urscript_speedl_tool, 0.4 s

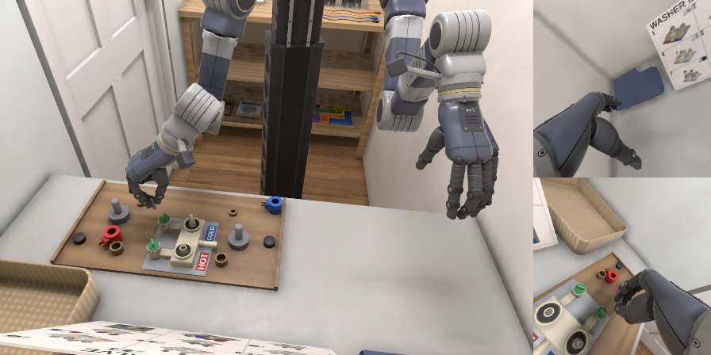R -219 560 545, 0 100 0, -99 0 -17, 0, tips 15 40 124, 24 55 126, 6 53 125, -10 41 59, -22 41 53. L 298 401 438, -1 100 -2, -14 2 99, 96, tips 15 12 123, 21 -106 124, 4 -106 125, -13 -107 122, -28 -104 102. Base. Camera 657, 3 67 74, 100 -4 0

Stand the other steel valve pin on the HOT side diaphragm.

speedl(in_tool([0.184, -0.106, 0.011, 0.00, 0.00, 0.00]), a=5) # right
rq_move(255) # right
set_thumb([0.000, 0.000, 0.000]) # right
set_index([0.000, 0.000, 0.000]) # right
set_middle([0.000, 0.000, 0.000]) # right
set_ring([0.000, 0.000, 0.000]) # right
set_little([0.000, 0.000, 0.000]) # right
speedl(in_tool([0.000, 0.000, 0.000, 0.00, 0.00, 0.00]), a=5) # left
rq_move(0) # left
set_thumb([0.000, 0.000, 0.000]) # left
set_index([0.000, 0.000, 0.000]) # left
set_middle([0.000, 0.000, 0.000]) # left
set_ring([0.000, 0.000, 0.000]) # left
set_little([0.000, 0.000, 0.000]) # left
set_base([0.000, 0.000, 0.000])
